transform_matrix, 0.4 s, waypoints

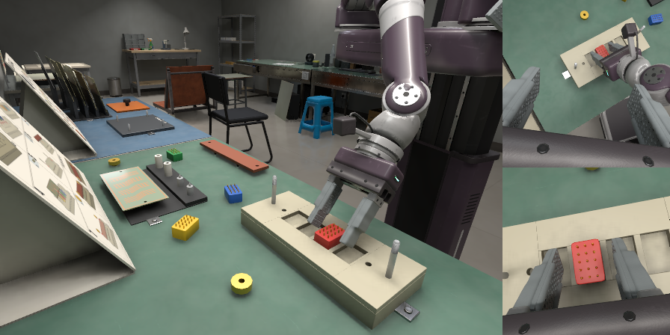R 417 262 57, 61 16 -78, 26 -96 0, 54. L 301 379 352, 53 -23 -82, -40 -92 0, 94. Base. Camera 678 585 324, -33 -86 -39, -93 36 2
right matrix: 0.751 0.264 0.605 0.417 0.206 -0.965 0.164 0.262 0.627 0.001 -0.779 0.057; gripper: 0.054
left matrix: 0.746 -0.401 0.532 0.301 -0.329 -0.916 -0.228 0.379 0.579 -0.005 -0.815 0.352; gripper: 0.094
base: 0.000 0.000 0.000

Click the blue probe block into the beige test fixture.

right matrix: 0.757 0.263 0.597 0.417 0.205 -0.965 0.165 0.261 0.620 -0.003 -0.785 0.068
left matrix: 0.746 -0.401 0.532 0.301 -0.330 -0.916 -0.228 0.379 0.579 -0.006 -0.816 0.352
